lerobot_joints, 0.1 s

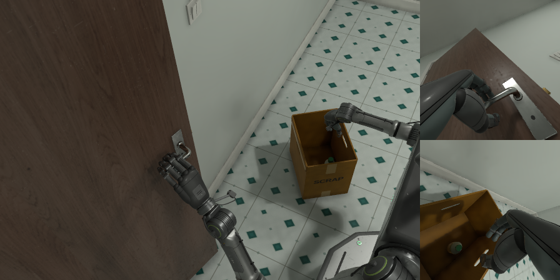R joints 0 39 92 14 -76 35, 476 -612 393, -26 -7 -96, 80 -57 -17, 42, tips 18 26 148, 25 86 149, 5 86 149, -15 87 145, -33 89 130. L joints 38 20 110 8 -23 18, 789 224 1023, 96 -26 -9, -9 2 -100, 39, tips 18 -27 148, 25 -84 149, 5 -85 149, -15 -85 145, -33 -88 130. Torso joints 459. Camera 197 775 2151, 37 -48 -79, -86 -49 -10
{"right_j1.pos": -0.1, "right_j2.pos": 38.6, "right_j3.pos": 92.3, "right_j4.pos": 13.7, "right_j5.pos": -75.6, "right_j6.pos": 34.6, "right_grip.pos": 37, "right_thumb_x.pos": 18.1, "right_thumb_y.pos": 25.9, "right_thumb_z.pos": 147.8, "right_index_x.pos": 25.4, "right_index_y.pos": 85.7, "right_index_z.pos": 149.4, "right_middle_x.pos": 4.6, "right_middle_y.pos": 85.6, "right_middle_z.pos": 148.6, "right_ring_x.pos": -14.8, "right_ring_y.pos": 86.5, "right_ring_z.pos": 144.9, "right_little_x.pos": -32.7, "right_little_y.pos": 88.6, "right_little_z.pos": 130.0, "left_j1.pos": 37.8, "left_j2.pos": 20.3, "left_j3.pos": 110.0, "left_j4.pos": 8.2, "left_j5.pos": -22.9, "left_j6.pos": 18.1, "left_grip.pos": 35, "left_thumb_x.pos": 17.8, "left_thumb_y.pos": -27.2, "left_thumb_z.pos": 147.9, "left_index_x.pos": 25.1, "left_index_y.pos": -84.3, "left_index_z.pos": 149.4, "left_middle_x.pos": 4.9, "left_middle_y.pos": -84.7, "left_middle_z.pos": 149.3, "left_ring_x.pos": -15.0, "left_ring_y.pos": -85.3, "left_ring_z.pos": 144.9, "left_little_x.pos": -33.1, "left_little_y.pos": -87.5, "left_little_z.pos": 129.9, "t1.pos": 458.7}

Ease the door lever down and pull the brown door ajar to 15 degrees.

{"right_j1.pos": -0.1, "right_j2.pos": 38.6, "right_j3.pos": 92.3, "right_j4.pos": 13.7, "right_j5.pos": -75.7, "right_j6.pos": 34.6, "right_grip.pos": 37, "right_thumb_x.pos": 18.1, "right_thumb_y.pos": 25.1, "right_thumb_z.pos": 148.5, "right_index_x.pos": 25.4, "right_index_y.pos": 85.6, "right_index_z.pos": 149.5, "right_middle_x.pos": 4.7, "right_middle_y.pos": 85.2, "right_middle_z.pos": 148.5, "right_ring_x.pos": -14.7, "right_ring_y.pos": 86.5, "right_ring_z.pos": 144.9, "right_little_x.pos": -32.7, "right_little_y.pos": 88.5, "right_little_z.pos": 130.0, "left_j1.pos": 36.5, "left_j2.pos": 21.2, "left_j3.pos": 112.9, "left_j4.pos": 7.6, "left_j5.pos": -24.4, "left_j6.pos": 19.5, "left_grip.pos": 34, "left_thumb_x.pos": 18.0, "left_thumb_y.pos": -27.0, "left_thumb_z.pos": 147.9, "left_index_x.pos": 25.1, "left_index_y.pos": -84.2, "left_index_z.pos": 149.4, "left_middle_x.pos": 4.9, "left_middle_y.pos": -84.8, "left_middle_z.pos": 149.2, "left_ring_x.pos": -15.0, "left_ring_y.pos": -85.4, "left_ring_z.pos": 144.8, "left_little_x.pos": -33.0, "left_little_y.pos": -87.7, "left_little_z.pos": 129.9, "t1.pos": 458.7}
